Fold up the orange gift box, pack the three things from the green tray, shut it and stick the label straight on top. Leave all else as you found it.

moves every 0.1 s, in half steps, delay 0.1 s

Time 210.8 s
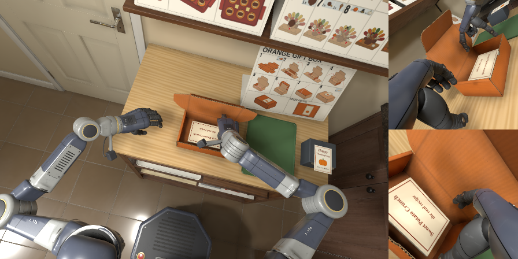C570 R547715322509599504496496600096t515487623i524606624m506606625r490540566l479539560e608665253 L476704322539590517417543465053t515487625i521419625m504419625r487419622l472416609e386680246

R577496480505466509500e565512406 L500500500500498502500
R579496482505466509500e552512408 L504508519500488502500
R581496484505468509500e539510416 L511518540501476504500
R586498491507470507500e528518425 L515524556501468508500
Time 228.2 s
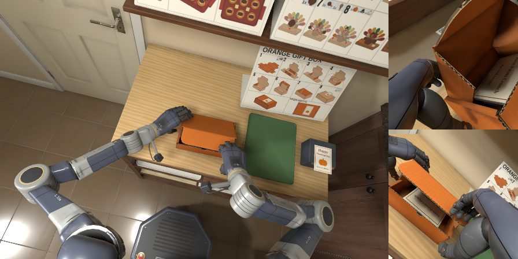C570 R538694290498599514502486599053t515513625i521581626m504581626r488582622l473583609e609682248 L505722336549579537437562452083t516502624i521403625m504404625r487404622l472403606e398682266

R437506476476514499500e439426565 Li500506501
R441518488480512499500e445444547
R454530500e468460526
R467532508e484472512
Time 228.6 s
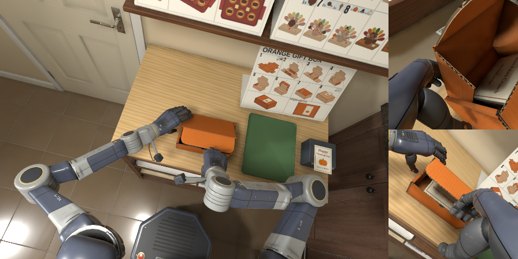C570 R524696285500600494513506599053t515513625i521581626m504581626r488582622l473583609e596665263 L505722336549579537437562452083t516502624i521403625m504404625r487404622l472403606e398682266

R485520506500500500500e495488505
Re502498500 Li500506501
hold
Li501507501
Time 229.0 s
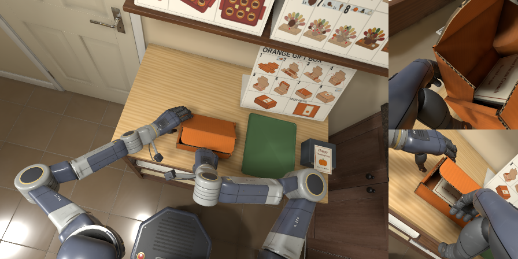C570 R519700286500600493514507599053t515513625i521581626m504581626r488582622l473583609e593662265 L505722336549579537437562452083t516502624i521403625m504404625r487404622l472403606e398682266

R500500498
hold
R501504504e504494499
R504512513502500500500e515480494
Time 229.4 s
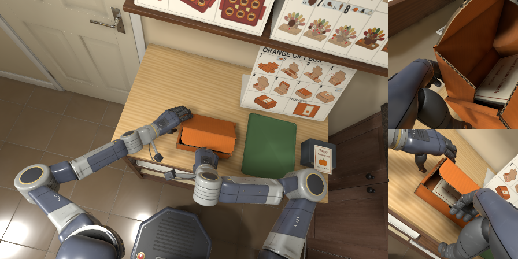C570 R519700286500600493514507599053t515513625i521581626m504581626r488582622l473583609e593662265 L505722336549579537437562452083t516502624i521404625m504404625r487404622l472403606e398682266

R506522517504500501500e511486493
R504534513508500499500e509500495
R505540511512500500500
R504540515516500498500
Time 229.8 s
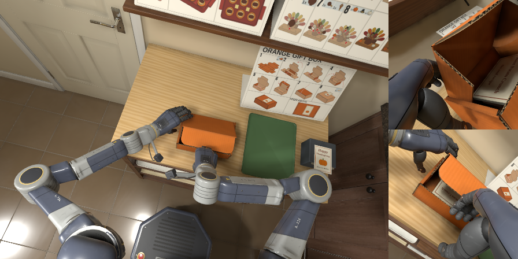C570 R520707290500600498514502599052t515513625i521581626m504578626r488582622l473583609e595659264 L505721336549579537437562452084t516502624i521403625m504404625r487404622l472403606e398683266

R506540517519500496500m500504500
R505538521523500497500 Li500508501
R505536523525500497500m500505500
R505532527527500497500m500506500 Li501509501
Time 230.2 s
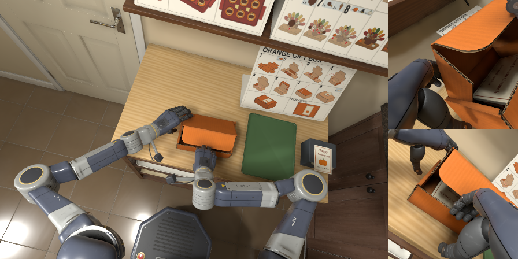C570 R521715294503599513514487598052t515513625i521581626m504578625r488582622l473583609e595663264 L505722336549579537437562452084t516502624i520403625m504404625r487404622l472403606e398682266

R506528529527500497500e496526498
R506526529527500497500m500506500
R505518523521498497500
Rm500506500
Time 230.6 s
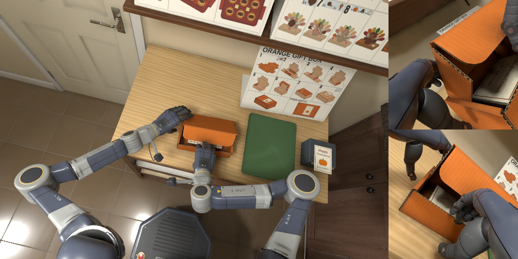C570 R522722301505595532513468594053t515512625i521581626m504580625r488582622l473583609e594668263 L505721336549579537438562452084t516502624i520403625m504404625r487404622l472403606e398682266

R500498502502500500500 Li502510502
hold
hold
R502498500502498500500 L501510490502498502500i502511501
R504500499504496499500m501504500 L500518486
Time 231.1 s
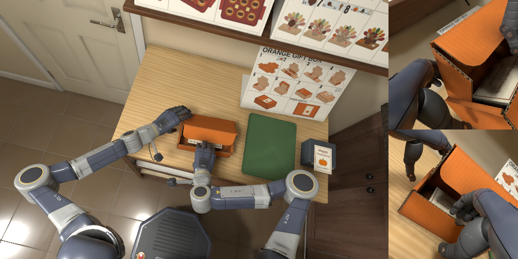C570 R522722302505594534513466593054t515512625i521581626m504582625r488582622l473583609e594669264 L505721336549579537438562452084t516502624i521403625m504404625r487404622l472403606e398682266

R506500497504496499500 L498522482500496502500i502512502
R506500497504496501500m500504500 L500524482
R504500497m500504500 L502520484500500502500i502517503
R501498496 L501520490i502519503
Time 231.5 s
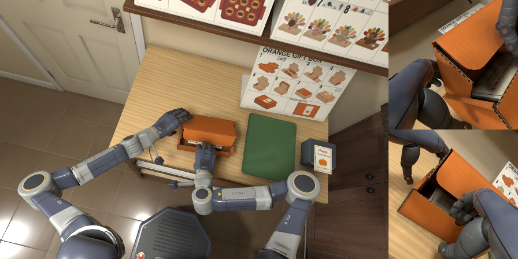C570 R523723301504593536510463592053t515512625i521581626m504581625r488582622l473583609e595669263 L505724334549578539440563450087t516502624i521398624m504404625r487404622l472403606e398689262

R501498494m500504500 L503520492i501521503m500501500
R501498492 L501518494i501520502
R499498492 L501520494i501521502m500501500
R499494490500498500500 L501522494
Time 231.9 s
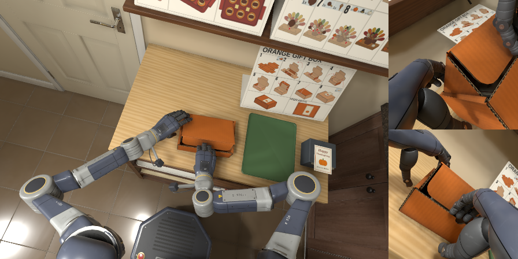C570 R523723300504593537509463592053t515512625i521581626m504581625r488582622l473583609e595670262 L505725333549577540440563451085t516502624i522400625m504403625r487404622l472403606e398691260

R504480488494490499500m499504501 Li500521502
R505464491486482500500e535456482 L501514496
R507446495484480500500m499502501e541442477
R508438503486482500500m500498500e542446473
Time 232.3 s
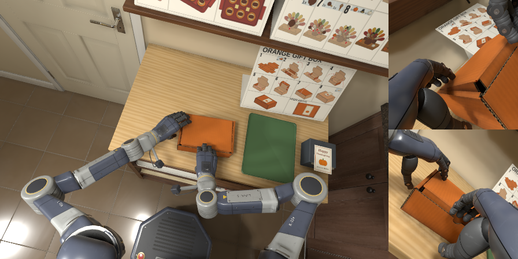C570 R523719298502595532503468595055t515512625i521581626m504584626r488582622l473583609e599665261 L505728332549578539440563451080t516502624i522409626m504404625r487404622l472403606e398693259

R513456528492490501500m501497500e531462478 Li499511501
R516482550e520482482 Li499510501
R511516538e511508491 Li500509500e503496506
R505542511e502526498 L498502500i500508500
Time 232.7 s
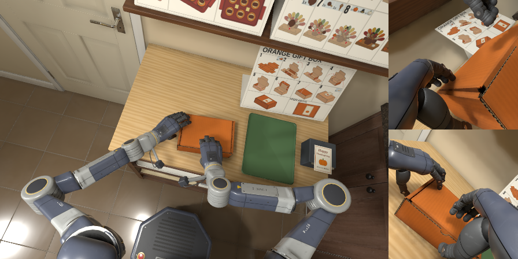C570 R526710303499597526495474597054t515512625i521581626m504582626r488582622l473583609e606657256 L505727332549578539439563451080t516502624i521409626m504404625r487404622l472403606e398692259

R502550498e502534498 L492480497i500507500
R501546496e498532500 L487456492i499506500
R501536494e498522500 L483442490i499498500
R499526494e498518500 L485444490i500490499
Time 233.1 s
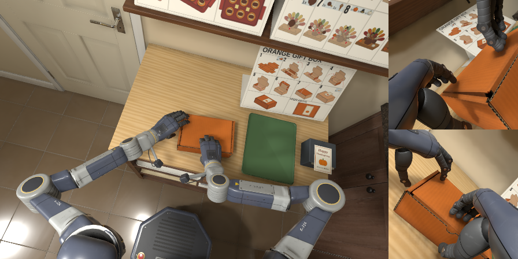C570 R527720305499597526495474597054t515512625i521581626m504582626r488582622l473583609e606663256 L504723332548579539439562450077t516502624i521415626m504404625r487404622l472403606e396688260

R499516496m500499500e502508500 L493464495i500490499
L498488498
Rm500497500 L502498498
Li500499500
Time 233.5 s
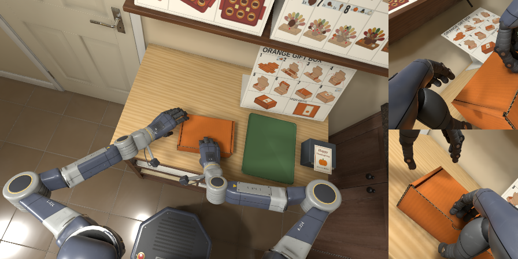C570 R526723305499596527495473596054t515512625i521581626m504583625r488582622l473583609e605665256 L501715331548579539439562450083t516502624i521405625m504404625r487404622l472403606e393681260

hold
Rm500497500
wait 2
Rm500496500 Le502512496
hold
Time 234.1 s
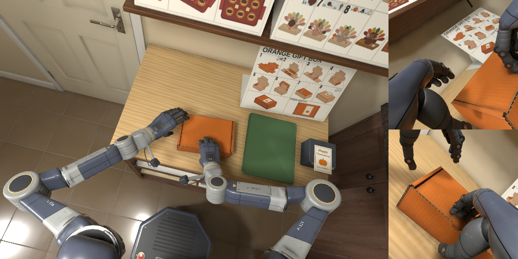C570 R526723305499596527495473596054t515512625i521581626m504582625r488582622l473583609e605665256 L502715331548579539439562450083t516502624i521404625m504404625r487404622l472403606e393681261

Le505520493
hold
Le505524491
Rm500496500 Le508532487
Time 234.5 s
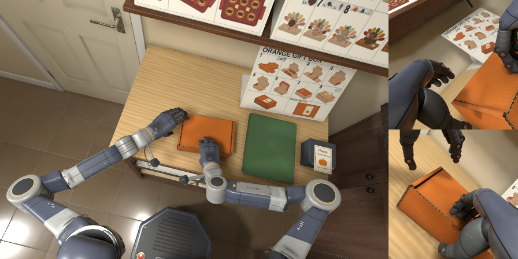C570 R526723305499596527495473596054t515512625i521581626m504582625r488582622l473583609e605665256 L501715331548579539439562450083t516502624i521404625m504404625r487404622l472403606e394685259

Le510534485
Rm501495500 Le512538483
Le517546480
Le523552477
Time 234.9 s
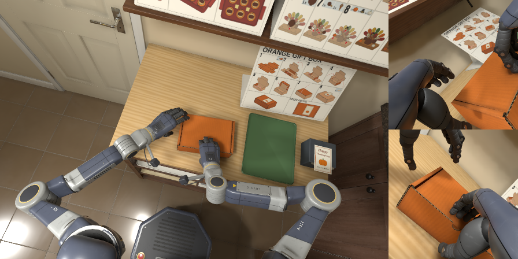C570 R526723305499596527495473596054t515512625i521581626m504582625r488582622l473583609e605665256 L501715331548579539439562450083t516502624i521404625m504404625r487404622l472403606e396693255

Le532558474
Le538562473
Le546564472
Le554562471
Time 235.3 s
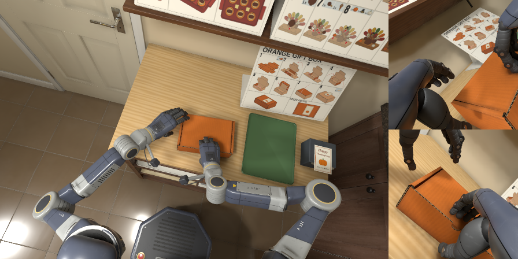C570 R526723305499596527495473596054t515512625i521581626m504581625r488582622l473583609e605665256 L502715331548579539439562451083t516502624i521404625m504404625r487404622l472403606e403705249

R503498494t500505500i500495500m500493500r500495500l500493500 L498494498t499493500i500505500m500505500r501504500l500504502e551550478
R507474489t500512500i500488500m500487500r500488500l500488500 L490474501499502504500t499486500i500512500m500512500r501511500l500511503e518514502
R522452487500500500500r500489500l500494500 L484458502497506508500t500487500i500512500m500512500r500511500e484476530
R558458491504502501500t500506499i500497499m500499499l500495500 L486464502494514515500t500488500i500512500m500512500r500511500l500511501
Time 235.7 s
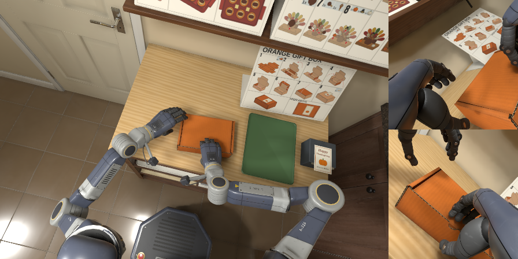C570 R528720304499597526495474596037t515520625i521572626m504572626r488573622l473574609e606663255 L500712331547580538437560451065t515492624i521413625m504413625r488411622l472412609e411715245

R592476494506504501500t501516496i500492498m500496499e573476419 L492478503493522521500t500497500i500502500m500501500l500505500
R607488496508504501500t500503499i500496499m500498499e575476401 L498486504493524523500t501486499i500507500m500503500r500506500l500505500
R609490496508504501500t501510498i500492499m500495500e564476393 L498488502493524525500t500497500i500505500m500505500r500505500l500503500
R607490496508504499500t499495502i500503501m500501501e555480390 L496490501493526525500t500499500m500505500
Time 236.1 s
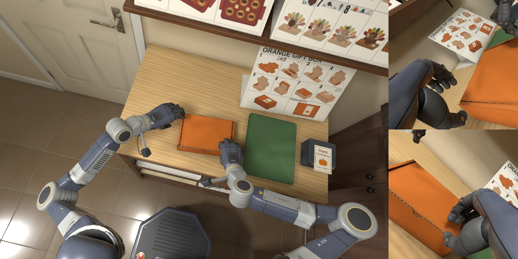C570 R548715303499595531498469595021t516531623i521565624m504568624r488570622l473571609e620657240 L498708332538589526421546460044t515480624i521422625m504419625r488421622l472420609e405702257

R605490496508504499500t499494502e543482389 L496488503491526525500t500497500i500503500m500501500
R605490496508504499500e530482391 L496490503491524525500t500501500i500501500m500501500
R607492496508504499500e520484396 L496490501493524525500i500499500
R608494492508506501500e511488401 L496490501493524525500i500499500
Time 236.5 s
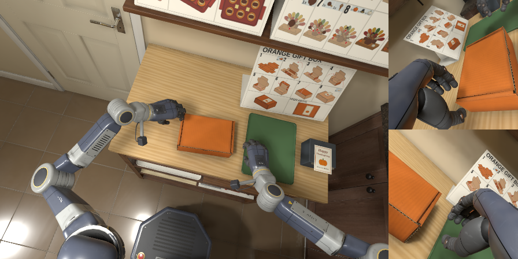C570 R572712303501593537500463593028t515526625i521568625m504569625r488570622l473571609e630653215 L496706332524596514407527474041t515480624i521425625m504423625r488424622l472421609e405689270

R606496488510506501500e504490406 L496490501493524525500
R605500481510506499500e497502411 L498490502491524523500
R602504475508506499500 L498492502491524523500
R599508468508508499500 L496492501493524525500
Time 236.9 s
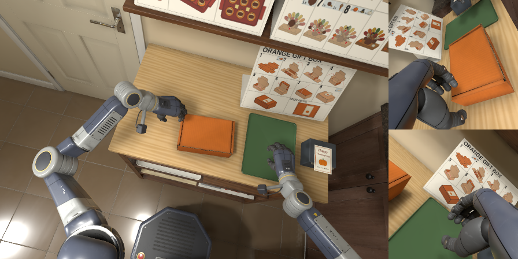C570 R596712300503590543504457590028t515525625i521568625m504569625r488570622l473571609e631651193 L495704333507600504401508492043t515482624i521424625m504424625r488424622l472421609e410678280

R599512465510508499500 L496494501493520521500
R598516458510508499500 L498496500496512512500
R594516456510510499500 L498498498
R593516454510510497500 L496498498
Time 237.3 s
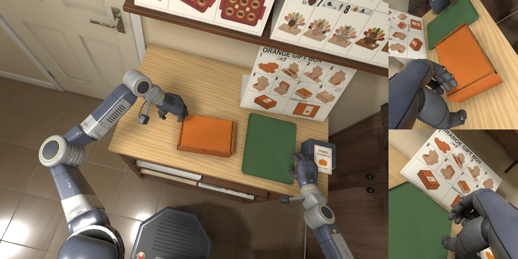C570 R618715293506587549510451586028t515525625i521568625m504569625r488570622l473571609e627657174 L494703333495600500400495504043t515482624i521424625m504424625r488424622l472421609e416670287

R593518454508508497500
R592518456508508499500
R590518457510510499500
R580516462508508499500
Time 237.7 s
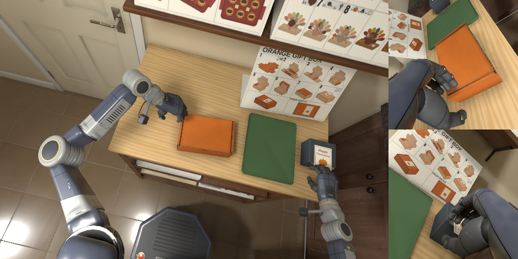C570 R640719283510583555515444582028t515525625i521568625m504569625r488570622l473571609e621666162 L494703333495600500400495504043t515482624i521424625m504424625r488424622l472421609e416670287

R562512470506506499500
R533504482
hold
hold
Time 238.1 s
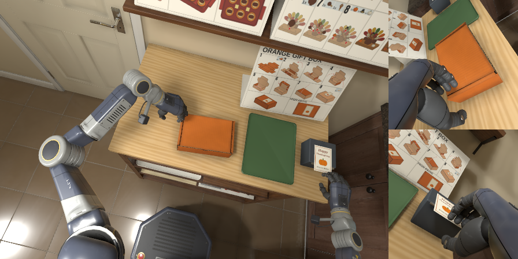C570 R651722278513581557517441579028t515525625i521568625m504569625r488570622l473571609e618671158 L494703333495600500400495504043t515482624i521424625m504424625r488424622l472421609e416670287

hold
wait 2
L496498498
R496496499
hold
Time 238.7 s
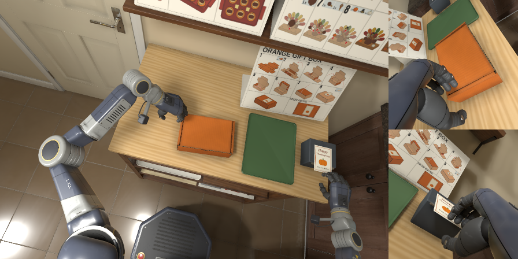C570 R651721278513581557517441579028t515525625i521568625m504569625r488570622l473571609e618671158 L494703333495600500400495504043t515482624i521424625m504424625r488424622l472421609e416670287

hold
R500498500
R502500512
R505502525
R506502535
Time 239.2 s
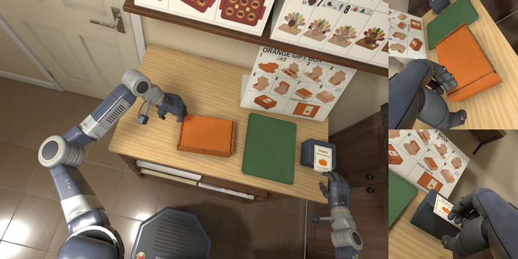C570 R651721279513581557517441579028t515525625i521568625m504569625r488570622l473571609e619671160 L494703333495600500400495504043t515482624i521424625m504424625r488424622l472421609e416670287

R507502537
R508502535
R506500529
R502498516
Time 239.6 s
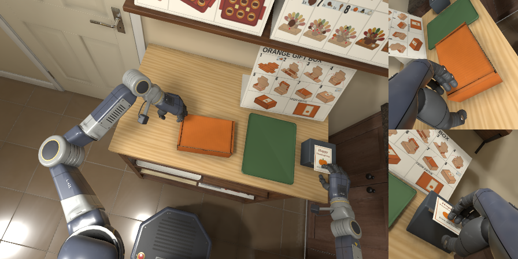C570 R653722288513581557517441579028t515525625i521568625m504569625r488570622l473571609e622672167 L494703333495600500400495504043t515482624i521424625m504424625r488424622l472421609e416670287

hold
hold
hold
R498496500t500506500i500495500m500495500r500494500l500495500
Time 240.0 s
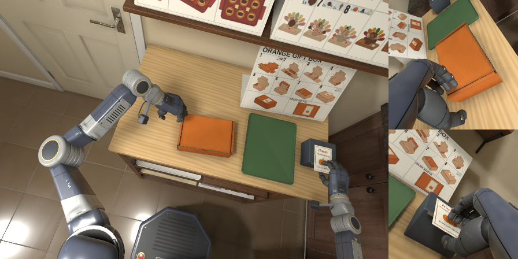C570 R653722290513581557517441579028t515525625i521568625m504569625r488570622l473571609e623673169 L494703333495600500400495504043t515482624i521424625m504424625r488424622l472421609e416670287

R500492502
R499488504t500506500i500495500m500495500r500494500l500495500
R499484504t500505500i500495500m500495500r500494500l500495500
R498482504t500505500i500495500m500495500r500494500l500496500
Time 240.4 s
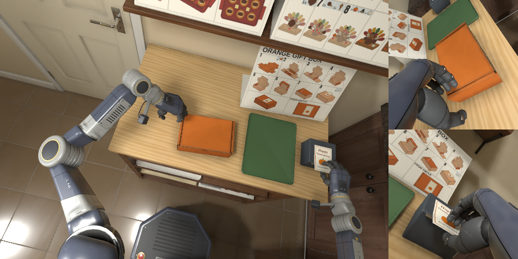C570 R654721291513581557517441579018t515531625i521563625m504564625r488564622l472566609e624671169 L494703333495600500400495504043t515482624i521424625m504424625r488424622l472421609e416670287

R499482504t500505500i500495500m500494500r500494500l500496500
R499484504t500505500i500495500m500494500r500494500l500496500
R499488504t500505500i500495500m500494500r500494500l500496500
R498490504t500506500i500494500m500494500r500495499l500496500
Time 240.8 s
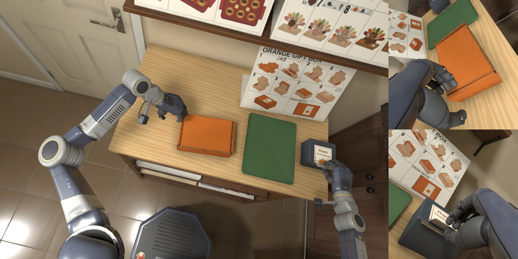C570 R654718292513581557517441579005t515537625i521557626m504557626r488556622l472561609e625668170 L494703333495600500400495504043t515482624i521424625m504424625r488424622l472421609e416670287

Rt500502499i500498499m500499499l500494500
R498496500t501507498i500497499m500498499l500492500
Rt501512495i500496498m500498498
Rt501513496i500495498m500497499
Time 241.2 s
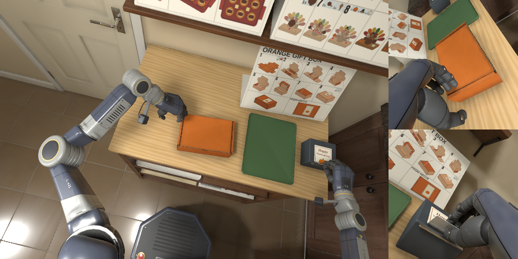C570 R654717293513581557517441579000t515539625i521553625m504553625r488552622l472553609e625667171 L494703333495600500400495504043t515482624i521424625m504424625r488424622l472421609e416670287

Rt501511496i500494498m500496498
R498496500
R499482508
R502464516
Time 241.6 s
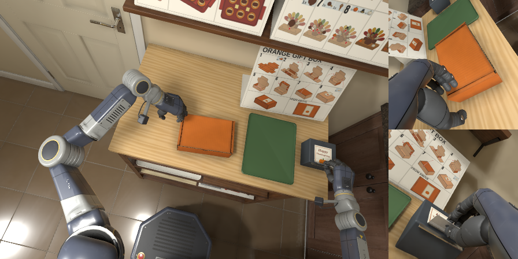C570 R654716293513581557517441579000t515541624i521553625m504553625r488551621l472550609e625667171 L494703333495600500400495504043t515482624i521424625m504424625r488424622l472421609e416670287

R503452521
R501450522
R499448522
R491448521
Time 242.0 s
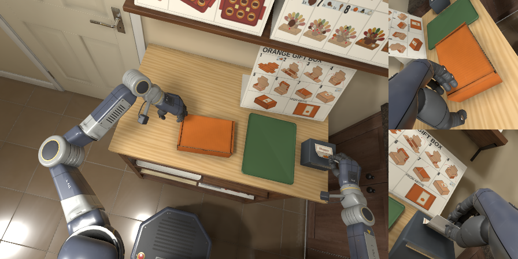C570 R655707297513581557517441579000t515542624i521553625m504553625r488551621l472550609e627658175 L494703333495600500400495504043t515482624i521424625m504424625r488424622l472421609e416670287

R461450517 L498498498
R427454517
R409468518
R401484519500498500500
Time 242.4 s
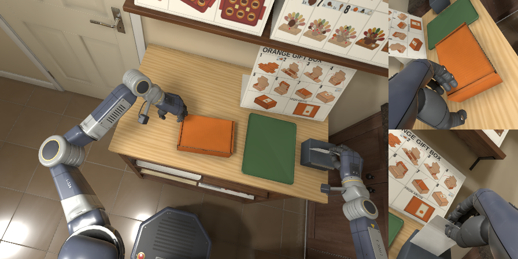C570 R647697302513581557517441579000t515542624i521553625m504553625r488551621l472550609e628649178 L494703333495600500400495504043t515482624i521424625m504424625r488424622l472421609e416670287

R396496521
R398500521500498500500
R398500523500496500500
R398498523e512522550
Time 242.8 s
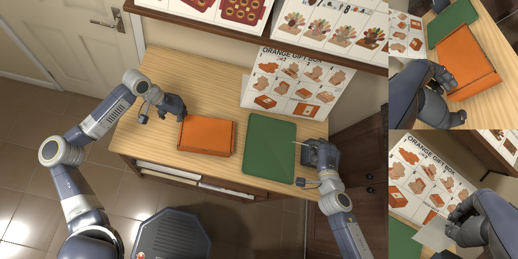C570 R625695307512581557517442579000t515542624i521553625m504553625r488551621l472550609e629652181 L494703333495600500400495504043t515482624i521424625m504424625r488424622l472421609e416670287

R398498521500496500500e511518556
R398498521e510522566
R398500521500498500500e506526575
R398500521500496500500t501509497i499493497m500495498e499526587
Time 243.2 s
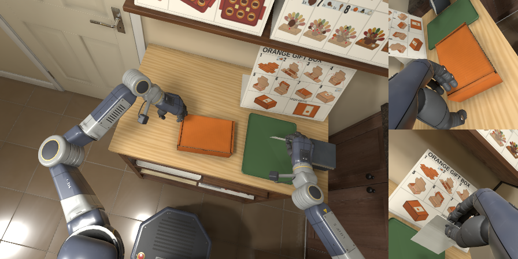C570 R602695312511581557515442580000t515542624i521553625m504553625r488551621l472550609e631657193 L494703333495600500400495504043t515482624i521424625m504424625r488424622l472421609e416670287

R398500521e494522594
R396500521500496500500e487522599
R398498523e476518608
R398500521502498498500e468518609
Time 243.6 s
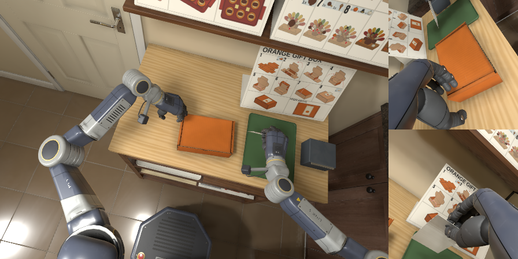C570 R579695317509581558513442580000t515541624i521552625m503552625r488551621l472550609e630662213 L494703333495600500400495504043t515482624i521424625m504424625r488424622l472421609e416670287

R398500521502498498500e458518607
R398500521500496500500e446516604
R398498521e441510599
R403500520500498500500e436510590
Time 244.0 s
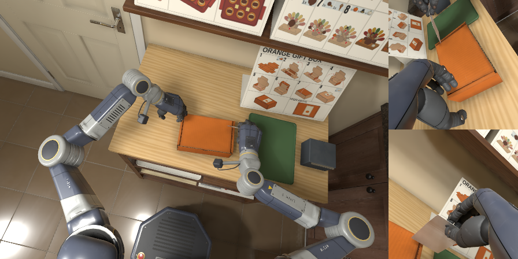C570 R557695323508581558511441580000t515541624i521552625m503552625r488551621l472550609e621666237 L494703333495600500400495504043t515482624i521424625m504424625r488424622l472421609e416670287

R415500517500498500500e436510574
R432498513500498500500e451504554
R461498505
hold
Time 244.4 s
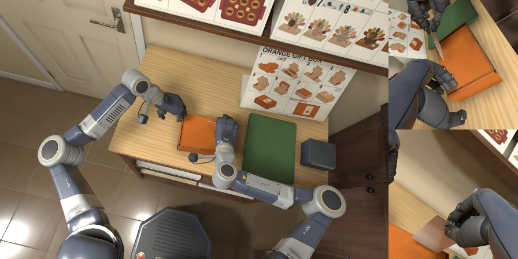C570 R538696327508581558510442581000t515541624i521552625m503552625r488551621l472550609e607667254 L494703333495600500400495504043t515482624i521424625m504424625r488424622l472421609e416670287

hold
hold
hold
hold
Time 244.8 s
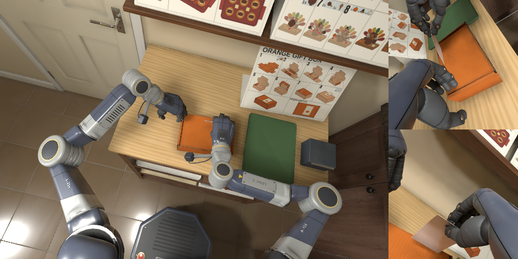C570 R536695327507581558510441580000t515541624i521552625m503552625r488551621l472550609e606667255 L494703333495600500400495504043t515482624i521424625m504424625r488424622l472421609e416670287

R500500498
R502500498
hold
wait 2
R505506511500496500500
